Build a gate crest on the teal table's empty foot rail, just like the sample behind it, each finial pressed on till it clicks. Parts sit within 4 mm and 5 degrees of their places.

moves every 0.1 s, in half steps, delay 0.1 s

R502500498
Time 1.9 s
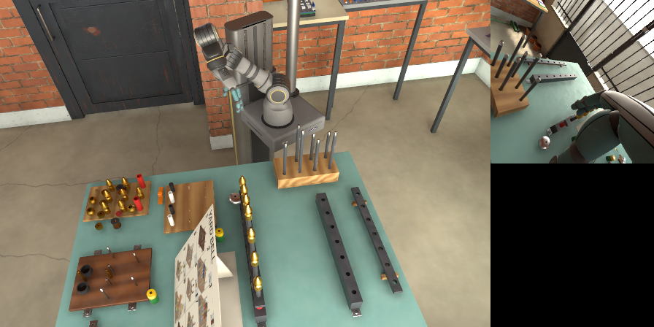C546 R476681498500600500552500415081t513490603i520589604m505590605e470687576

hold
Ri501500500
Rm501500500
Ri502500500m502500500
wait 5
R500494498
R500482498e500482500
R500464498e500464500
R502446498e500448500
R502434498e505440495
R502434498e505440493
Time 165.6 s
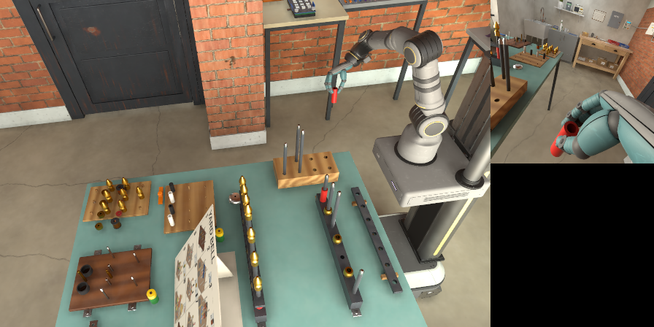C546 R572714548494588452401499511013t513527604i520551605m505554606e632643503

R490456380500482500500
R489450373502482502500
R488448369502480500500
R488450367500480502500
R488450367500480500500
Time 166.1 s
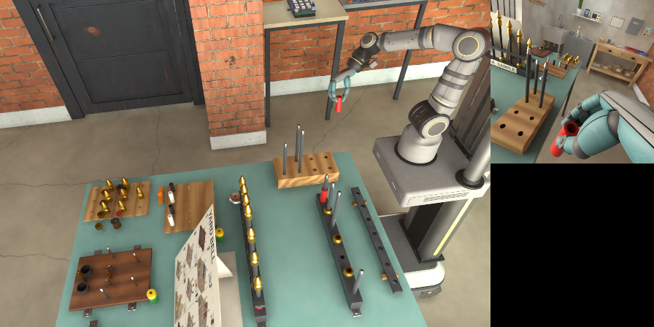C546 R571704522500588452400499497013t513527604i520551605m505554606e661646506

R488450365500480500500
R488450365500480500500
R488452365500480500500
R486452365498480502500
R486452365498480502500
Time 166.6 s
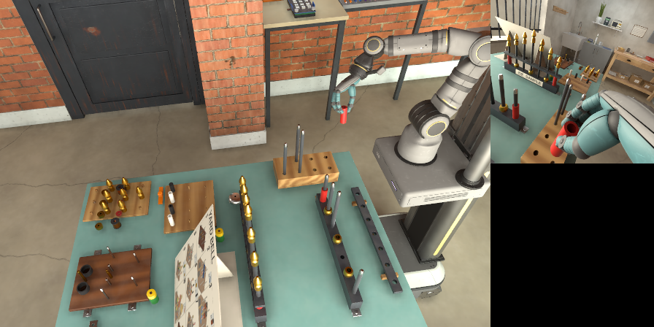C546 R569694494507589454401499483013t513527604i520550605m505554606e667648505

R486452367498480502500
R488452367500480500500
R488452365500480500500
R488454365500480500500
R488460365500480500500
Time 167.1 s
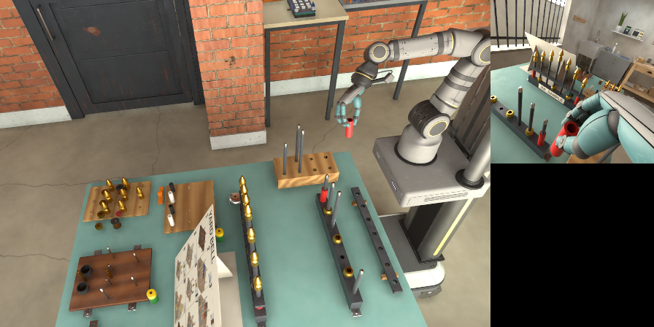C546 R567684466513589456405499469013t513527604i520550605m505554606e661646504

R488472367500480500500
R488488367498482500500
R488506367498482502500
R488522365498480502500
R488534367500480502500
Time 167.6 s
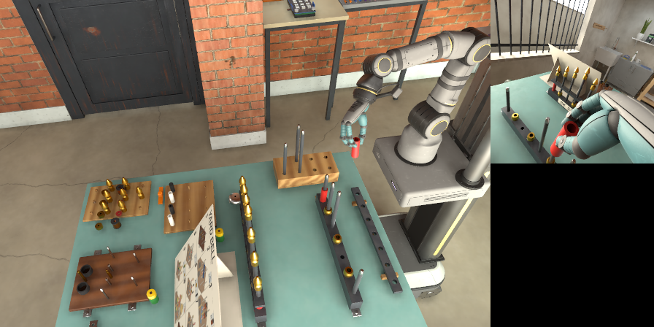C546 R565681438519589458410499456013t513527604i520551605m505554606e649643500

R488542367500480500500
R488546367500482500500
R486546367500482502500
R486548367500482502500t499510497m500493497
R486546367500480502500
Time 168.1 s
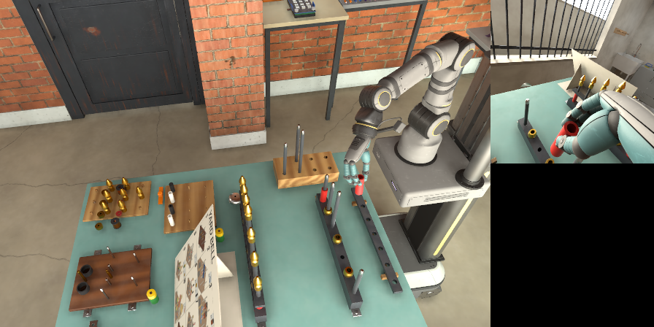C546 R563689409524589462417499444013t513527604i520551605m506554606e632643490

R488548367500480500500
R488546367500480500500
R488546369500482502500
R489544377500482502500
R489538393500486502500
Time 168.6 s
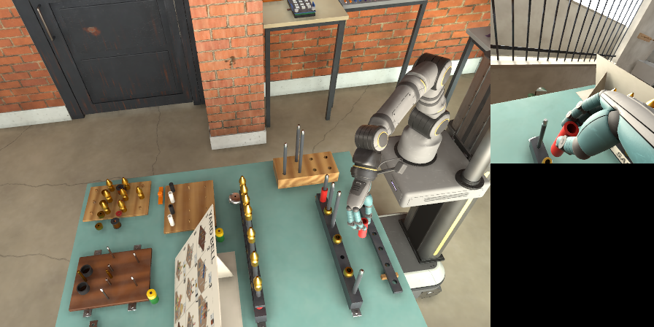C546 R561699381529590467426499433013t513527604i520550605m506553606e614652474

R489530416500488502500
R492520442498492502500
R494514467
R498506486t499506499i500499499m499495498
R499502496500500500500
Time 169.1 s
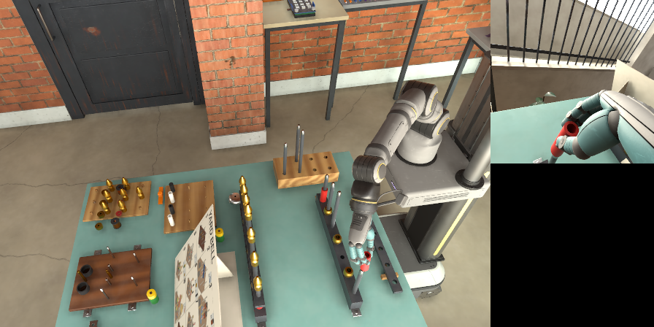C546 R560705366531590469431499427013t513526604i520550605m506553606e608661464

Rt500507498
hold
hold
hold
hold
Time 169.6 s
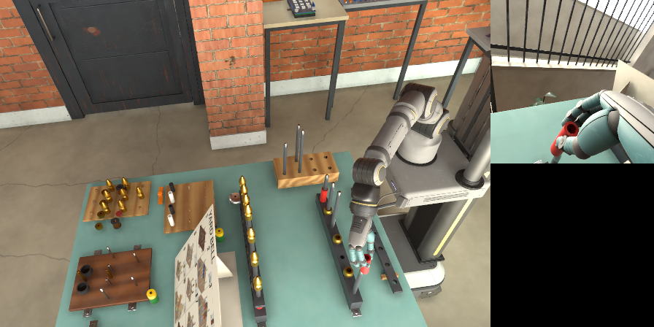C546 R560705366531590469431499427013t513526604i520551605m505553606e608661464

R497496506
hold
hold
R499498504
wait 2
R500500502501500504500
R502502502505500509500
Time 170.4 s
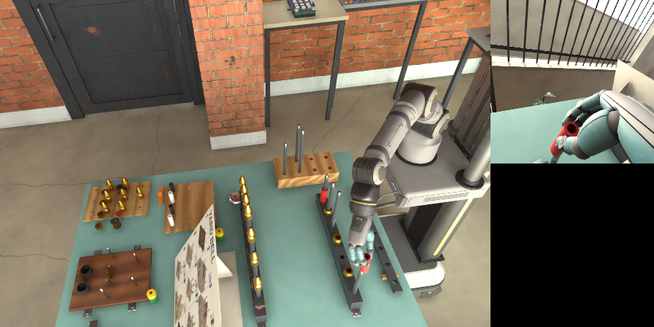C546 R559705366531590469431499427013t513526604i520551605m505553606e608661464

R504506501508500513500
R504508501510500516500
R502512500
R500516502503500506500
R499528504
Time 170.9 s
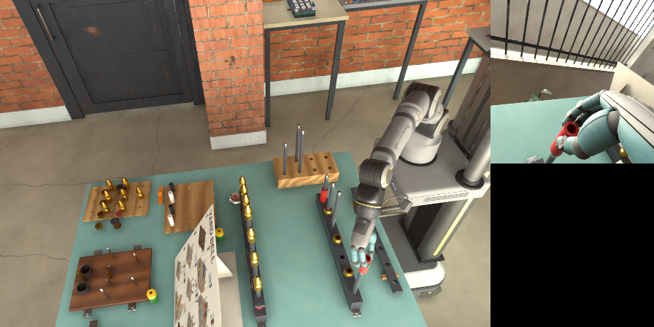C546 R560707366523594474431497427013t513526604i520551605m505553606e610660463

R499542504
R500562502
R500578502
R500592502
R500596502
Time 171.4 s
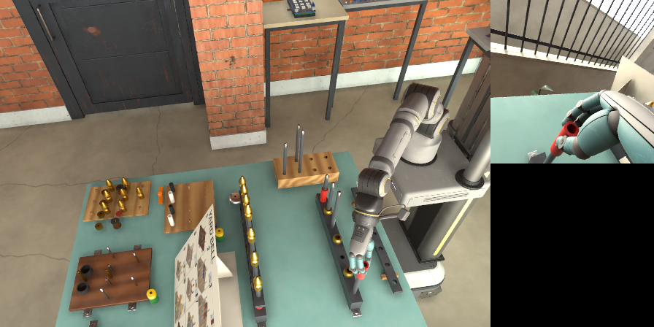C546 R560718366523594474432497427013t513526604i520551605m505553606e609662463

R500598502
R500592502
R500574502
R500552502
R500526502
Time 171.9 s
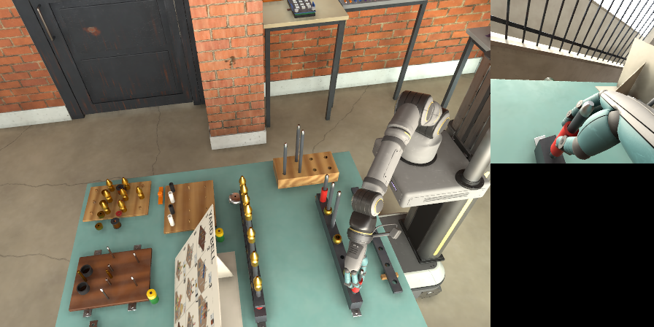C546 R560737366523594474431497427013t513526604i520551605m505553606e605667461

hold
hold
hold
Rt500503499i500499500m500497499
Rt499500500i500499500m500499500
Rt500499500i500501500m500501500
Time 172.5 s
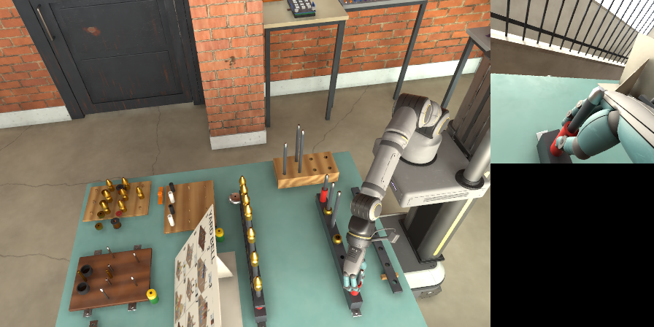C546 R560739366523594474431496427014t513525604i520551605m505554606e604667460

Rt500499500i500502500m500502500
Rt500498500i500503500m500503500
Rt500497500i500504500m500503500
Rt500493500i500508501m500507500
hold
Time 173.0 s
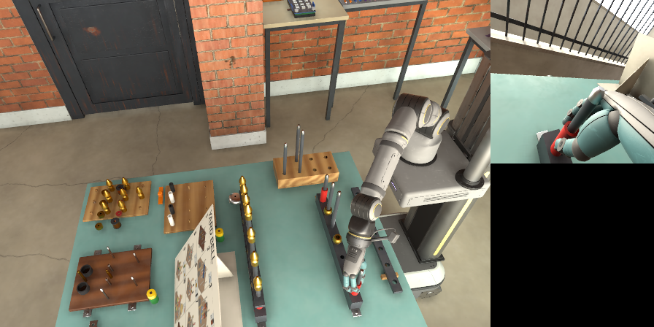C546 R560739366523594474431497427023t513521605i520556605m505558606e604667460

Ri500505500m500503499
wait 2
Ri500501500
R498490502
R497476504
R493450509
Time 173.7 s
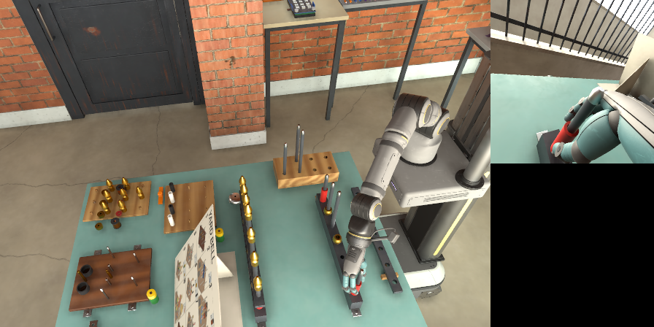C546 R560738366523594474431496427031t513517605i520561605m505561605e605667461

R490424517
R484414530502498502500
R480422544
R475436563505496505500
R470444583505494505500
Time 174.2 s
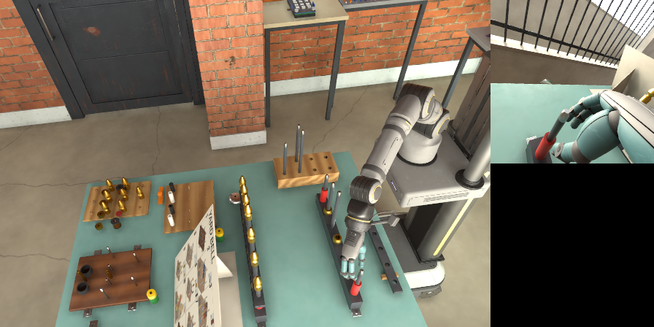C546 R557723372522594475432496427032t513517605i520561605m505561605e607661466

R466446602507492507500
R462444616507492507500
R459442623509492507500
R456440625509492507500
R456440625509490507500
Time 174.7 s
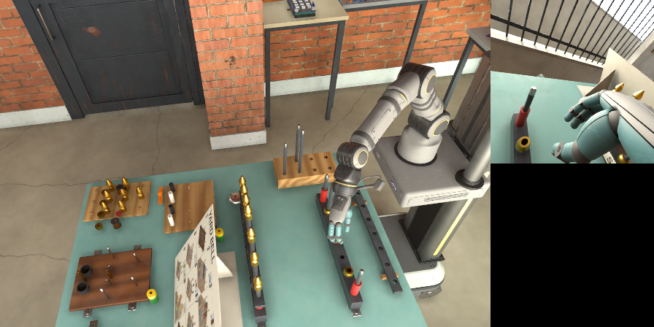C546 R549712396518597481437497423032t513517605i520561605m505561605e610652480

R456442625509490507500
R458448625509490509500
R456456627509492509500
R456468629509492509500
R453480633509492507500
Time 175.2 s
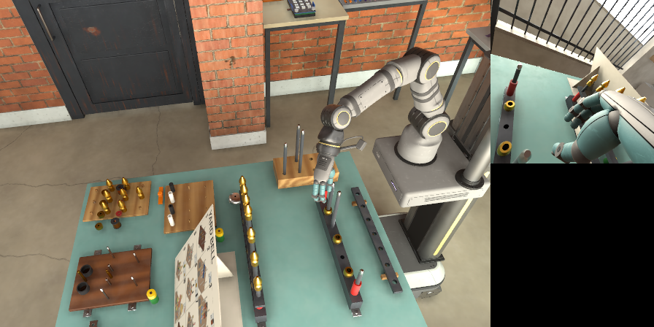C546 R540702422512599488442497419032t513517605i520561605m505561605e614648489

R453492633509492507500
R451502635509492507500
R451508635509492509500
R451512637509490509500
R451512635509490509500
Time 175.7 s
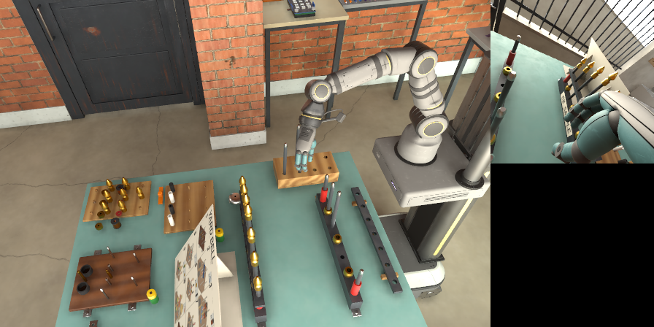C546 R530702450507600495447499415032t513517605i520561605m505561605e613648496

R451512633509492509500
R455510623507492507500
R463508606507494507500
R470508583505494505500
R480506558
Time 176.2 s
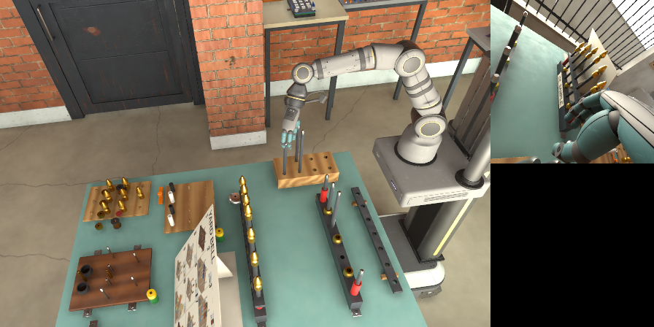C546 R521704474501600500452501412032t513517605i520561605m505561605e608651502

R487502535504498503500
hold
R497500506
R500500502
hold
hold
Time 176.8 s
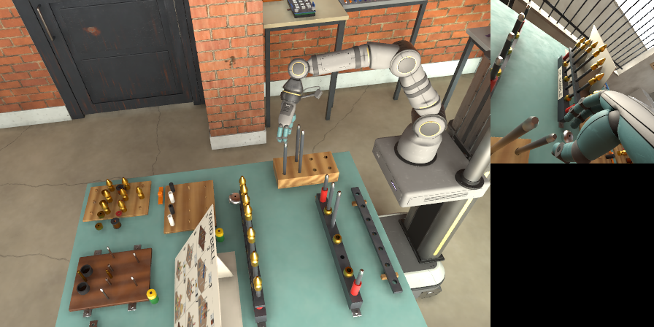C546 R519704479500600502453501412032t513517605i520561605m505561605e607652503

hold
hold
R500500498
hold
hold
R500500500
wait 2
R500512502
R500526502498500500500e497500494
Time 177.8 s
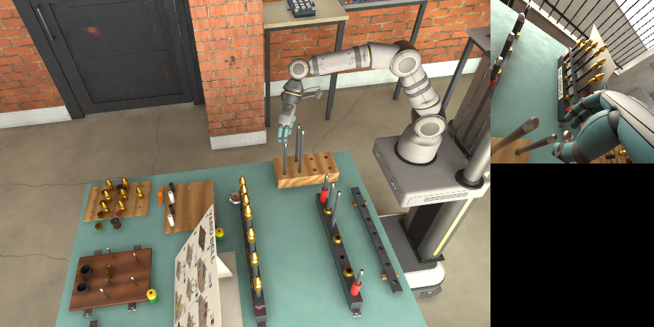C546 R519705479500600502453501412032t513517605i520561605m505561605e607652503

R500552502e494504497
R498574500
R498592500498500500500
R498594502
R500578502498500502500
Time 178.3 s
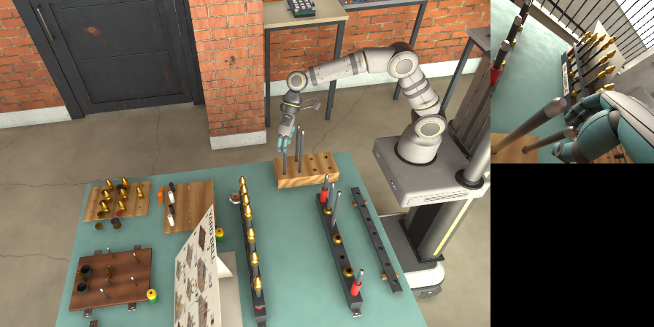C546 R519720479500600500453500412032t513517605i520561605m505561605e604654503

R500556500
R502530500
hold
hold
hold
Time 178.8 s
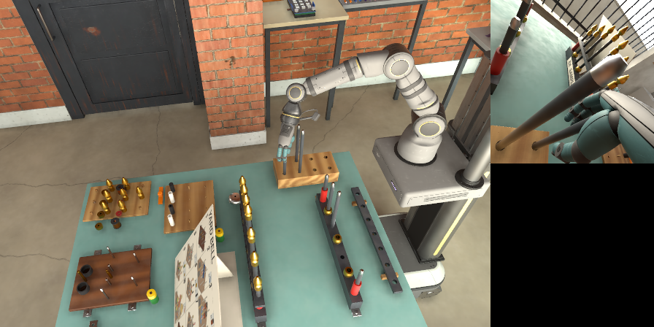C546 R519727479499600500453499412031t513517605i520561605m505561605e603655504

Rt500503500i500498500m500498500
R498500500t500505500i500496500m500495500
Rt500505500i500496500
Rt500505500i500496500m500495500
Rt500504500i500496500m500495500
Rt500504500i500496500m500495500
Rt500504500i500496500m500495500
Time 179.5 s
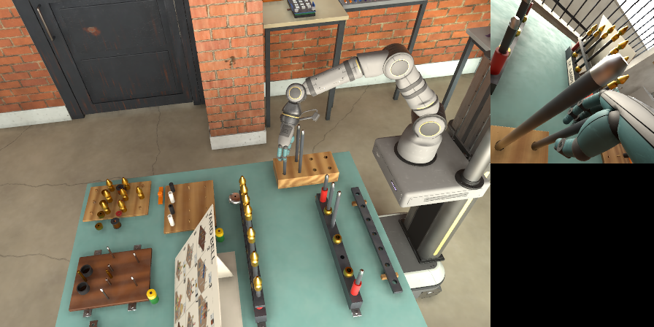C546 R519727479499600500453499412018t513524605i520555605m505554605e603655504

Rt500504500i500496500m500495500
Rt500505500i500496500m500495500
Rt500505500i500496500
Ri500496500m501500500
Rt500504499i500499500m500498499
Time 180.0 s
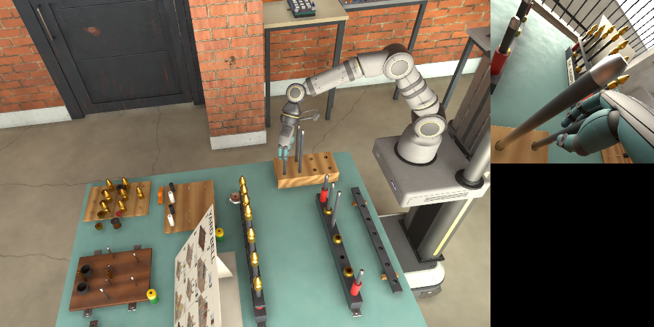C546 R519727479499600500453499412007t513529605i520549605m505548606e603655504

Rt500507497i499498499m500496498
Rt500509496i499497498m499494497
hold
Rt500509497i499496499m500493498
hold
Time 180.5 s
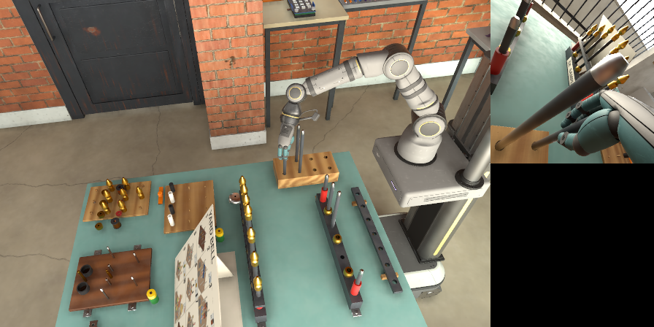C546 R519727479500600500453499412004t514531604i520549604m505548605e603655504

hold
hold
hold
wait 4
Rt500511497m499494497
hold
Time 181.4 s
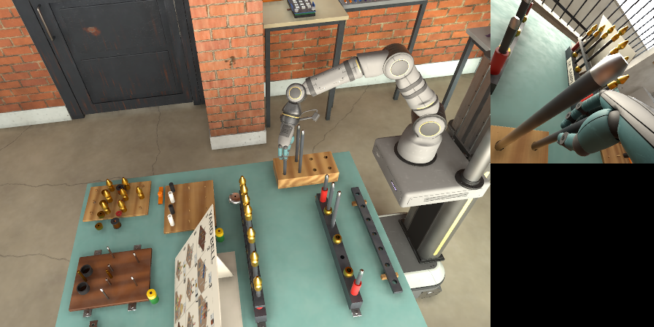C546 R519727478499600500453499412004t514531604i520548605m505547606e603655504

hold
hold
hold
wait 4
R500488502
R500472502
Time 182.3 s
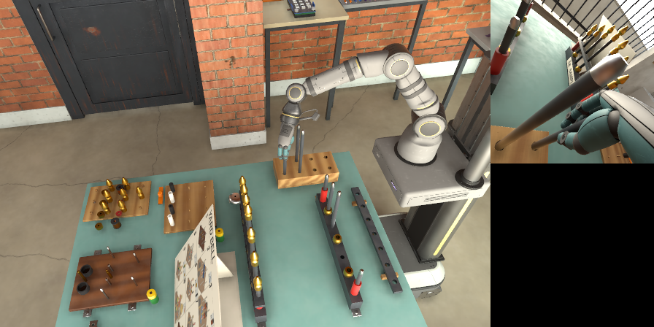C546 R519727479500600500453499412004t514531604i520548605m505547606e603655504

R500440500
R503416496
R509402481
R515406462
R528428429500502498500
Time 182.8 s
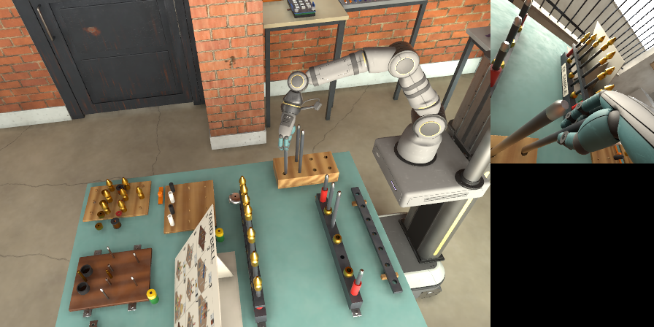C546 R520711476499600500453499412004t514531605i520548605m505547606e607652502

R538452402
R549476382498504500500
R552486372
R555492368
R555492366500502500500
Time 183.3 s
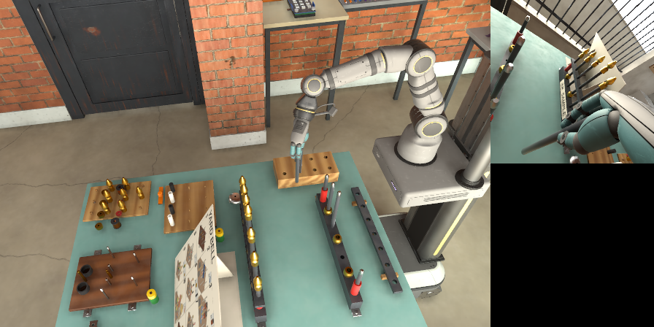C546 R529705453500600499451499413004t514531605i520548605m505547606e615648496

R555494366500504500500
R555492366
R555494366498504500500
R553492366
R553492366498504500500
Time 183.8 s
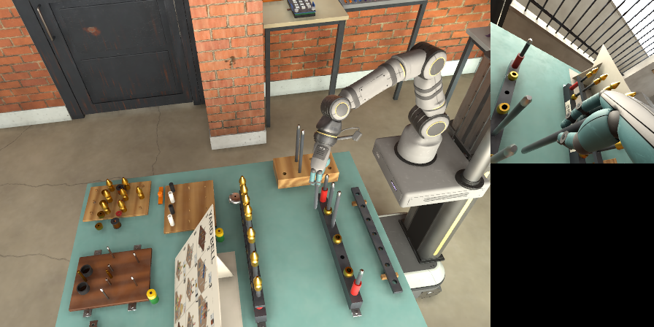C546 R541704424500600499449499414004t514531605i520548605m505547606e618647489

R553492366
R555492366498504500500
R555494366
R552496370498504500500
R549502378
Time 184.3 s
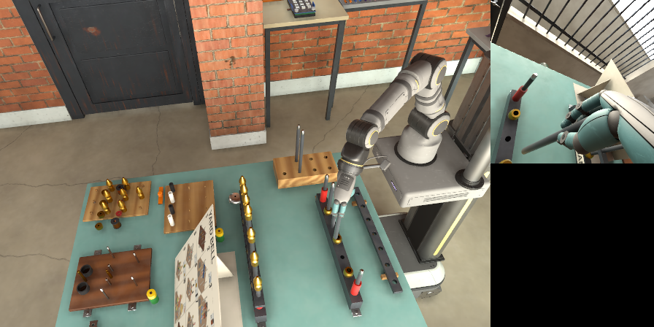C546 R552703396500600499447499415004t514531604i520548605m505547606e615650479

R540512399
R533522422500502500500
R520526454
R509526477
R503516494
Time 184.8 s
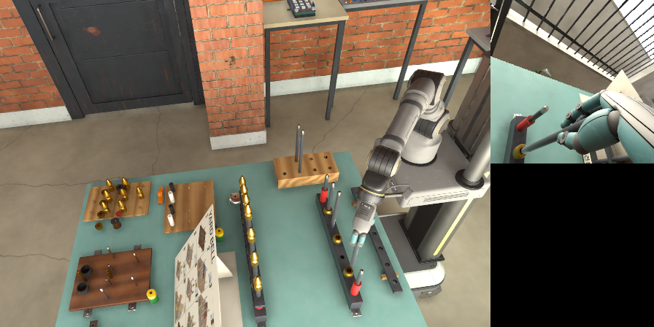C546 R559707380500600499446499416004t514531604i520548605m505547606e614655469

hold
hold
hold
hold
hold
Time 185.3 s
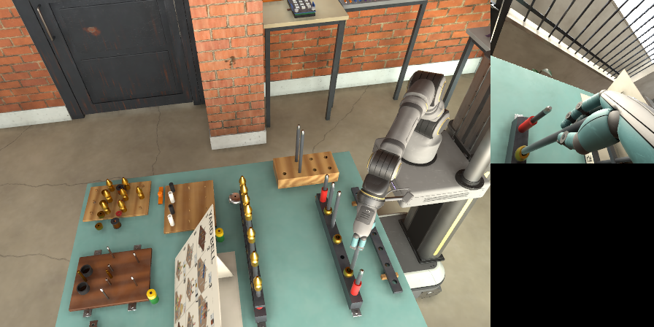C546 R559709380500600499446499416004t514531604i520548605m505547606e614655469

R499498504
hold
hold
R497496504
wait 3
R495504503
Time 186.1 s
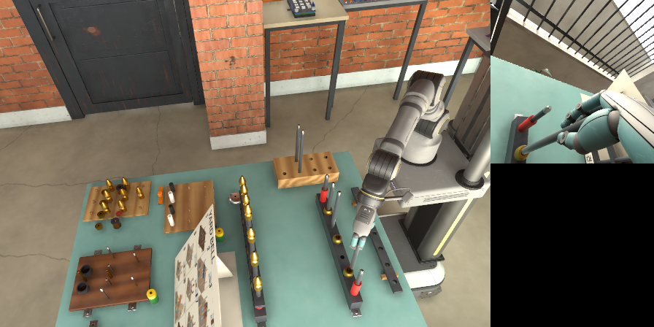C546 R558708380500600499446499416004t514531604i520548605m505547606e614655469

R492510503
R490516503
R490516501
R494514501
R498512502
